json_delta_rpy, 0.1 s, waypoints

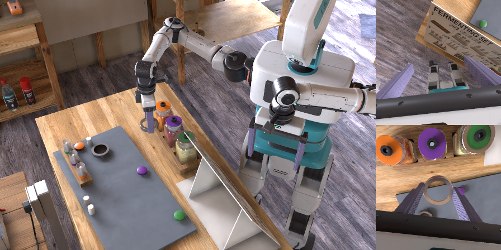R 270 -505 170, 1 0 -100, 82 58 0, 70. L 440 18 375, 0 0 -100, 0 -100 0, 128. Base. Camera 1362 165 1374, -66 -30 -69, -41 91 -1

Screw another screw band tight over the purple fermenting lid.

{"right": {"position": {"x": -41.0, "y": 32.5, "z": 12.9}, "rotation": {"roll": 0.4, "pitch": 0.2, "yaw": 24.7}, "grip": 0.47}, "left": {"position": {"x": 0.1, "y": 0.1, "z": -0.2}}}
